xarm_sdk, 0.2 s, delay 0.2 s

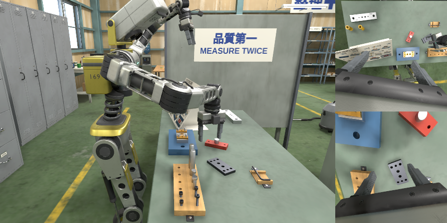R 439 -174 115, 0 1 -100, 95 31 0, 82. L 395 210 520, 28 -9 -96, -30 -96 0, 110. Base. Camera 232 -1042 509, 2 95 -30, 100 -2 0
right.set_servo_cartesian([439.4, -174.2, 115.5, 180.0, -0.6, 107.9])
right.set_gripper_position(634)
left.set_servo_cartesian([394.8, 209.5, 519.6, 179.7, -17.0, -17.2])
left.set_gripper_position(850)
base.move(0.0, 0.0, 0.0)

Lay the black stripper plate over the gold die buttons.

right.set_servo_cartesian([468.5, -222.7, 69.5, 180.1, -0.2, 114.4])
left.set_servo_cartesian([394.8, 209.3, 519.6, 179.7, -16.9, -17.2])
